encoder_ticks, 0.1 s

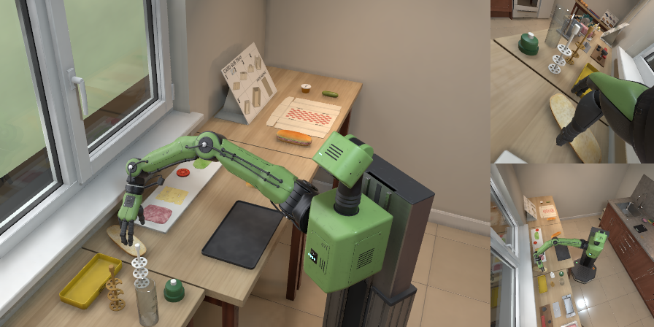R joints -52 113 54 61 81, 448 -577 73, -3 -1 -100, 76 65 -3, 96, tips 15 -9 124, 24 102 125, 6 102 125, -10 40 66. Torso joints 648. Base. Camera 891 796 1281, -45 -70 -55, -85 53 2
1460,3338,2666,2739,2966,96,15,-9,124,24,102,125,6,102,125,-10,40,66,648,0,0,2048

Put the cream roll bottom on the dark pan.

1462,3333,2674,2706,2978,89,15,-3,124,24,97,125,6,97,125,-10,40,65,648,0,0,2048
